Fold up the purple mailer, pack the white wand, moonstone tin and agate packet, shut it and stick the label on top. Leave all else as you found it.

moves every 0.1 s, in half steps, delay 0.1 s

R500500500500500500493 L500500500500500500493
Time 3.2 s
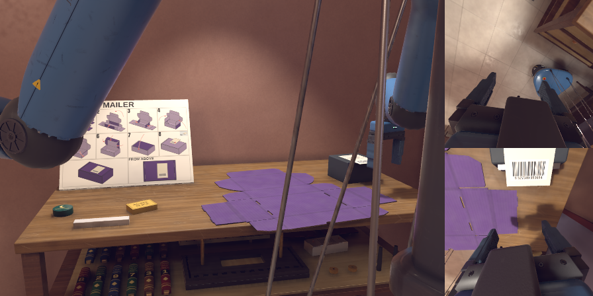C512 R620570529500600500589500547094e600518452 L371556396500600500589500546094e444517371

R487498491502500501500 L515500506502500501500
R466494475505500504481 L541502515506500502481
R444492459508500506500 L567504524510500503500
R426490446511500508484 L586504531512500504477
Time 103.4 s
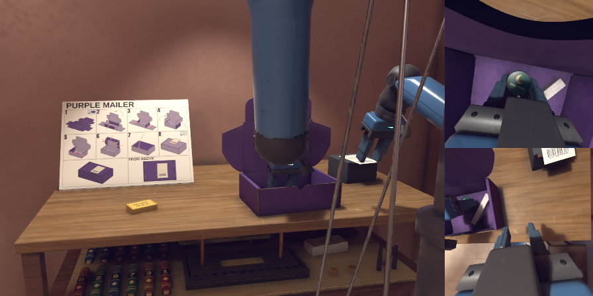C512 R598560505484591537596505528039e630530410 L542589519491594533596500526048e527529422

hold
hold
hold
hold
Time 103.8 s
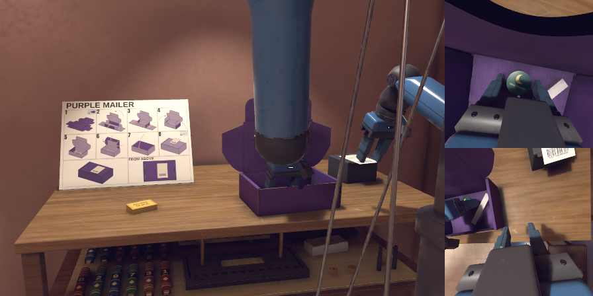C512 R599560505484591537596505528039e630530410 L542590519491594533596500526064e527529422

hold
L500478500
L500454500
L500426500
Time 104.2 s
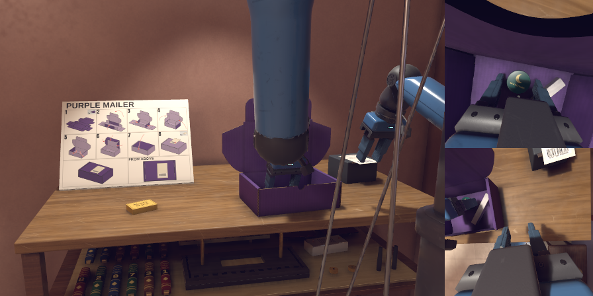C512 R598560505484591537596505528039e630530410 L542587519491594533596500526064e527529422

L497406498
L480408490499508502500
L458424479499520502500
L436456468497528500500
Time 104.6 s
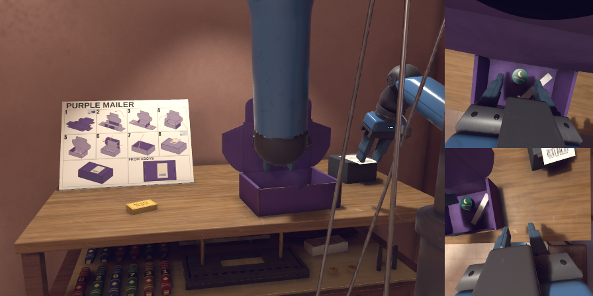C512 R599560505484591537596505528039e630530410 L539568517492594533598501522064e526529422

L421486459497534500500
L414500455496538502500
L416502456496538502500
L418504457496536502500
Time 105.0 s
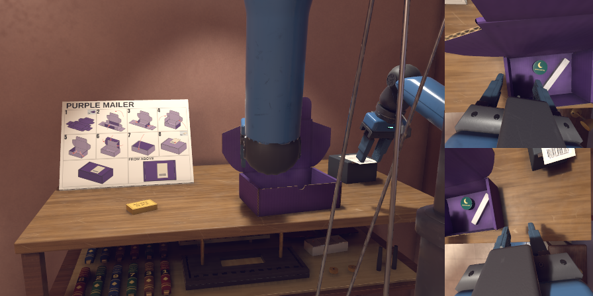C512 R598560505484591537596505528039e630530410 L522564508501595532600501495064e521531414

L418504457496536502500
L417502461499536502500
L416502463498538503500
L414502469496538502500
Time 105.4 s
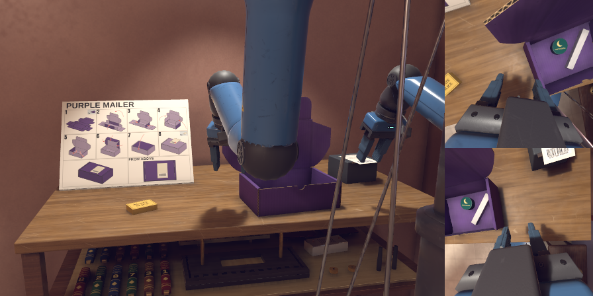C512 R599560505484591537596505528039e630530410 L503565499509595529595501467064e519532408

L411502477496536502503
L409502485496536502500
L406502496496538502506
L404502509498538503500
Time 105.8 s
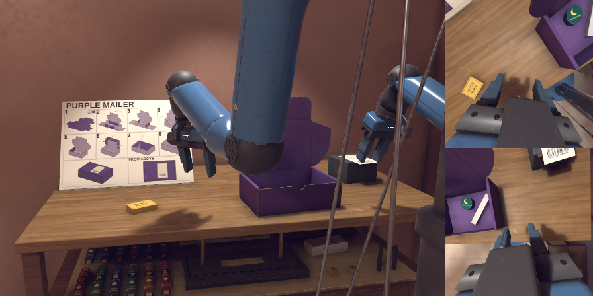C512 R598560505484591537596505528039e630530410 L484565494516596523581501442064e514531413

L402502522498536503509
L402506525496532502500
L406514523497528500500
L416532513499518502500
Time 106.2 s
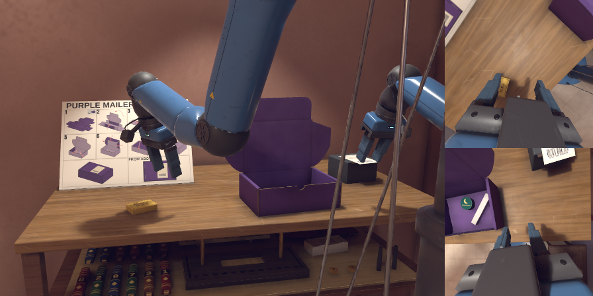C512 R598560505484591537596505528039e630530410 L462567499521596517563500423073e501526426

L426544503500510503500
L445542494
L464532491
L484518495
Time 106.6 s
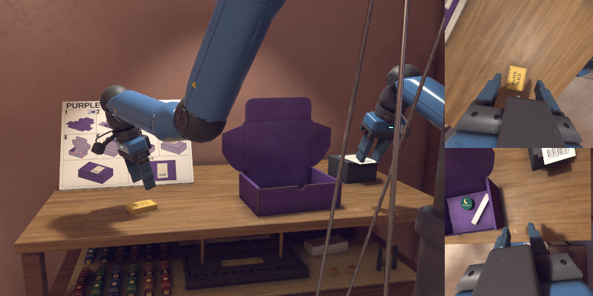C512 R598560505484591537596505528039e630530410 L447576499522596515557500418073e490521432

hold
hold
hold
hold
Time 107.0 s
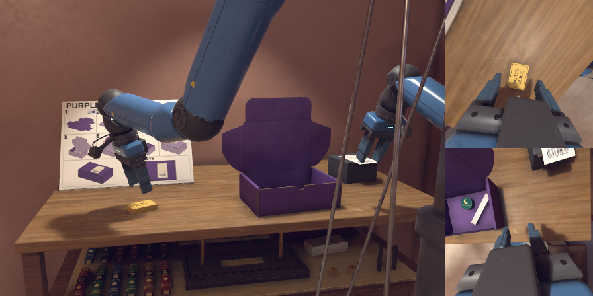C512 R598560505484591537596505528039e630530410 L446577499521597515558500418073e489520432

L501532498500504500500
L501564498500508500500
L501564498
L500548500500502500500
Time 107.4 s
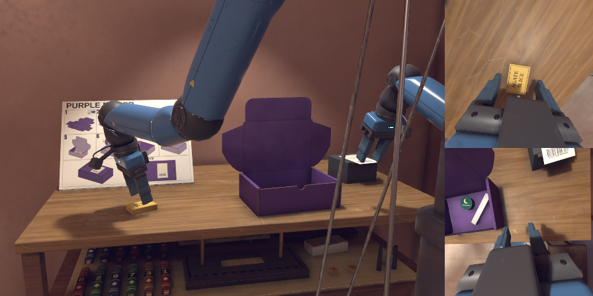C512 R598560505484591537596505528039e630530410 L446586499522597514555500416073e489520433

L500526500
hold
hold
L501500498500500500497
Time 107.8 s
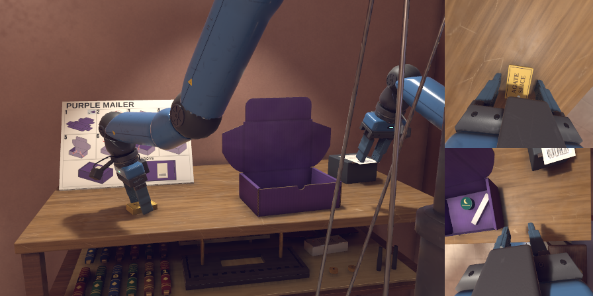C512 R598560505484591537596505528039e630530410 L446591499522597514554500416073e488519434

L500500500
hold
L500500500500500500497
hold
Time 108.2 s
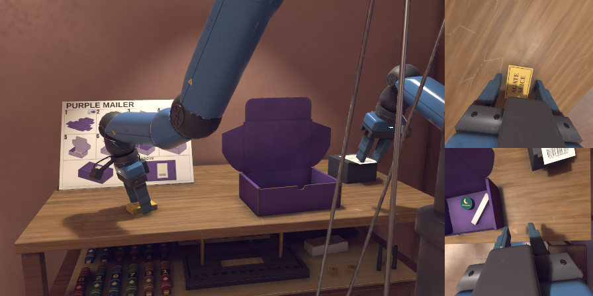C512 R598560505484591537596505528039e630530410 L446591499522597514554500416067e488519434

L500498500500500500497
L500498500
L500500500500500500497
hold
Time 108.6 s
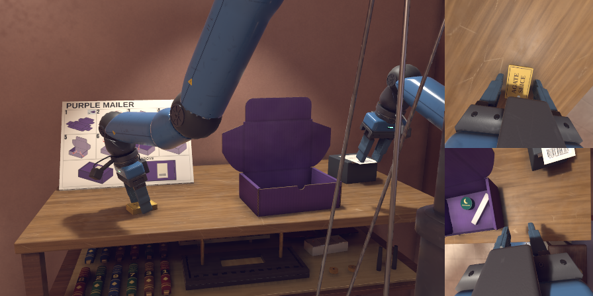C512 R598560505484591537596505528039e630530410 L446591499522597514554500416061e488519434

L500498500500500500497
hold
L501500498500500500497
hold
